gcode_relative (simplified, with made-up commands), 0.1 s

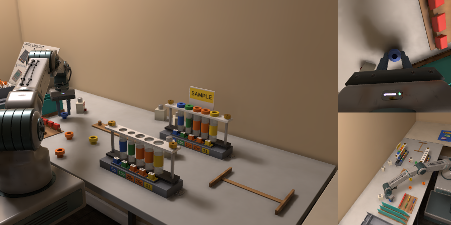R 558 502 29, -1 0 -100, -91 42 1, 34. Base. Camera -361 -819 582, 76 56 -33, 60 -80 2

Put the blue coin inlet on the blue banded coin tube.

G91 G1 X-4.4 Y-12.7 Z10.7 A0.0 B0.0 C0.5 S24.2
